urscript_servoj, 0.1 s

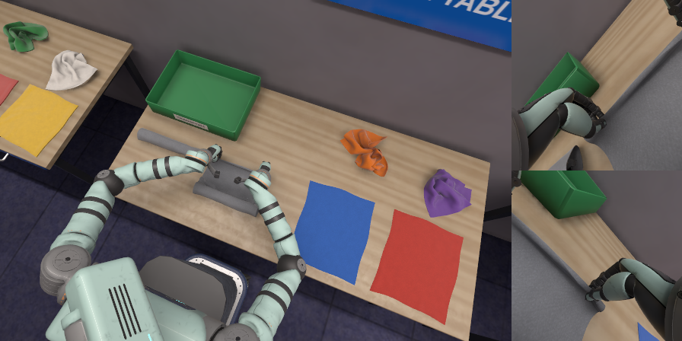R joints 54 25 -42 81 48 -90 76, 605 -92 41, 0 0 -100, 100 1 0, 0, tips 13 33 106, 18 43 106, 4 43 106. L joints 61 36 -57 86 55 -83 86, 597 110 40, 0 0 -100, -100 0 0, 0, tips 14 -37 102, 17 -48 104, 4 -46 103. Torso joints 244. Base. Camera 247 -209 1122, 31 13 -94, 39 -92 0
servoj([0.9489, 0.4360, -0.7313, 1.4206, 0.8401, -1.5672, 1.3287]) # right
rq_move(255) # right
set_thumb([0.013, 0.033, 0.106]) # right
set_index([0.018, 0.043, 0.106]) # right
set_middle([0.004, 0.043, 0.106]) # right
servoj([1.0614, 0.6227, -0.9950, 1.4988, 0.9617, -1.4547, 1.4953]) # left
rq_move(255) # left
set_thumb([0.014, -0.037, 0.102]) # left
set_index([0.017, -0.048, 0.104]) # left
set_middle([0.004, -0.046, 0.103]) # left
set_torso([0.244])
set_base([0.000, 0.000, 0.0000])

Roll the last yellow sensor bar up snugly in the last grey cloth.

servoj([0.9447, 0.4416, -0.7247, 1.4452, 0.8503, -1.5913, 1.3389]) # right
set_thumb([0.014, 0.057, 0.098]) # right
set_index([0.016, 0.028, 0.099]) # right
set_middle([0.004, 0.034, 0.102]) # right
servoj([1.0625, 0.6291, -0.9907, 1.5173, 0.9715, -1.4730, 1.5052]) # left
set_thumb([0.015, -0.045, 0.099]) # left
set_index([0.017, -0.040, 0.101]) # left
set_middle([0.004, -0.045, 0.103]) # left
